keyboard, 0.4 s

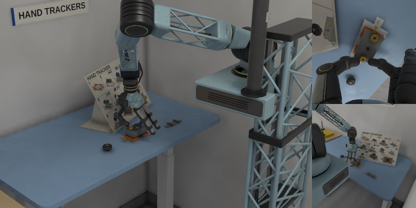R -114 882 1901, 0 100 0, 94 0 -35, 20, tips 0 -23 158, 30 117 164, 0 20 160, -30 115 165. Base. Camera 1791, 0 38 93, 100 0 0

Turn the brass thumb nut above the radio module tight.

> w1 q35 index 0 4 -3 ring 0 3 -3
